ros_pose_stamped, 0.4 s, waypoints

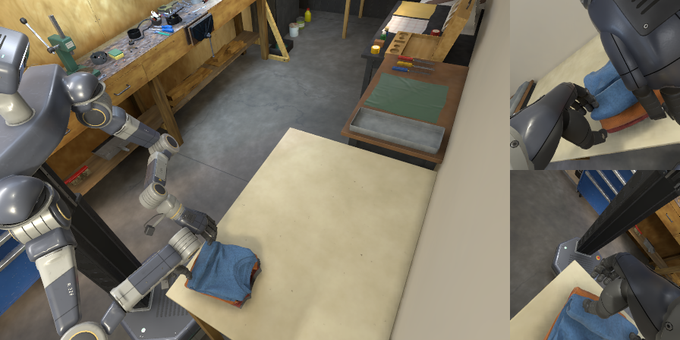R 308 -205 912, 17 -6 -98, -92 35 -18, 43, tips 15 18 124, 21 76 126, 4 76 125, -12 76 122, -28 78 109. L 368 -82 910, 8 -3 -100, -93 35 -9, 43, tips 15 -18 124, 21 -75 125, 4 -76 125, -13 -76 122, -28 -78 109. Base. Camera 625 -623 1859, -5 66 -75, 99 -4 -10
right_pose: {position: {x: 0.3075, y: -0.2053, z: 0.9120}, orientation: {x: -0.564, y: 0.821, z: -0.072, w: 0.052}}
right_gripper: {position: 0.0429}
right_thumb: {thumb_x: 0.0147, thumb_y: 0.0179, thumb_z: 0.1245}
right_index: {index_x: 0.0212, index_y: 0.0758, index_z: 0.1257}
right_middle: {middle_x: 0.0039, middle_y: 0.0758, middle_z: 0.1252}
right_ring: {ring_x: -0.0124, ring_y: 0.0761, ring_z: 0.1219}
right_little: {little_x: -0.0277, little_y: 0.0780, little_z: 0.1089}
left_pose: {position: {x: 0.3678, y: -0.0823, z: 0.9103}, orientation: {x: -0.567, y: 0.822, z: -0.037, w: 0.024}}
left_gripper: {position: 0.0426}
left_thumb: {thumb_x: 0.0150, thumb_y: -0.0179, thumb_z: 0.1242}
left_index: {index_x: 0.0211, index_y: -0.0752, index_z: 0.1249}
left_middle: {middle_x: 0.0038, middle_y: -0.0758, middle_z: 0.1250}
left_ring: {ring_x: -0.0127, ring_y: -0.0758, ring_z: 0.1218}
left_little: {little_x: -0.0277, little_y: -0.0782, little_z: 0.1089}
base: {forward: 0.0000, left: 0.0000, turn_left: 0.000}

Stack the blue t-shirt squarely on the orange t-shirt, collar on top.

right_pose: {position: {x: 0.2930, y: -0.1998, z: 0.9120}, orientation: {x: -0.565, y: 0.821, z: -0.062, w: 0.044}}
right_gripper: {position: 0.0428}
right_thumb: {thumb_x: 0.0147, thumb_y: 0.0180, thumb_z: 0.1245}
right_index: {index_x: 0.0214, index_y: 0.0761, index_z: 0.1250}
right_middle: {middle_x: 0.0040, middle_y: 0.0758, middle_z: 0.1252}
right_ring: {ring_x: -0.0123, ring_y: 0.0754, ring_z: 0.1219}
right_little: {little_x: -0.0277, little_y: 0.0782, little_z: 0.1089}
left_pose: {position: {x: 0.3525, y: -0.0771, z: 0.9102}, orientation: {x: -0.568, y: 0.823, z: -0.025, w: 0.019}}
left_gripper: {position: 0.0429}
left_thumb: {thumb_x: 0.0155, thumb_y: -0.0179, thumb_z: 0.1241}
left_index: {index_x: 0.0212, index_y: -0.0751, index_z: 0.1249}
left_middle: {middle_x: 0.0039, middle_y: -0.0762, middle_z: 0.1247}
left_ring: {ring_x: -0.0126, ring_y: -0.0758, ring_z: 0.1219}
left_little: {little_x: -0.0277, little_y: -0.0783, little_z: 0.1089}
base: {forward: 0.0001, left: 0.0000, turn_left: 0.000}
